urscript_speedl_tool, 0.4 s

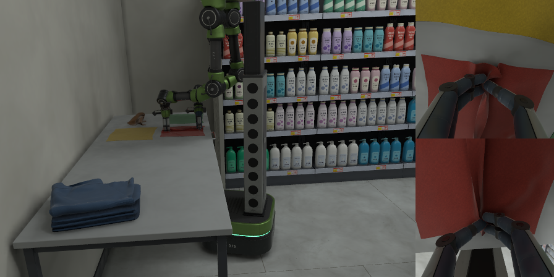R -79 637 2286, 0 100 0, -6 0 100, 0, tips 0 -6 142, 12 5 144, -12 5 144. L -287 637 2276, 0 100 0, -6 0 100, 0, tips 0 7 142, 12 -6 144, -12 -6 144. Base. Camera 1452, -1 30 95, 100 4 0

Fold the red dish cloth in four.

speedl(in_tool([0.000, -0.001, -0.047, 0.00, 0.00, 0.00]), a=5) # right
rq_move(255) # right
set_thumb([0.000, 0.000, 0.000]) # right
set_index([0.000, 0.000, 0.000]) # right
set_middle([0.000, 0.000, 0.000]) # right
speedl(in_tool([0.000, 0.000, -0.046, -0.01, 0.01, 0.02]), a=5) # left
rq_move(255) # left
set_thumb([0.000, 0.000, 0.000]) # left
set_index([0.000, 0.000, 0.000]) # left
set_middle([0.000, 0.003, -0.002]) # left
set_base([0.000, 0.000, 0.000])
